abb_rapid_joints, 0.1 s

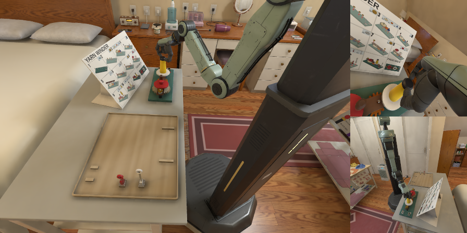R joints -10 9 116 5 -80 -6, 619 130 153, 13 4 -99, 95 29 13, 17, tips 22 31 129, 23 80 129, 8 54 76, -13 52 67. Torso joints 633. Base. Camera -282 526 630, 62 -35 -70, -45 -89 5
MoveAbsJ [-9.6,9.1,115.6,5.1,-80.3,-6.1], vmax, fine, tool0;
g_MoveTo 16.9;
Set_thumb [22.2,31.1,129.1];
Set_index [23.2,79.7,129.1];
Set_middle [8.0,54.5,75.9];
Set_ring [-13.4,51.8,67.2];
Set_torso [632.9];
Set_base [0.0,0.0,0.0];

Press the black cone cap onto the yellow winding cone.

MoveAbsJ [-9.7,9.5,116.0,4.9,-81.7,-5.9], vmax, fine, tool0;
g_MoveTo 1.7;
Set_thumb [22.9,37.4,126.6];
Set_index [24.0,72.6,128.3];
Set_middle [8.0,54.5,75.8];
Set_ring [-13.4,51.9,67.2];
Set_base [-0.1,0.0,0.0];
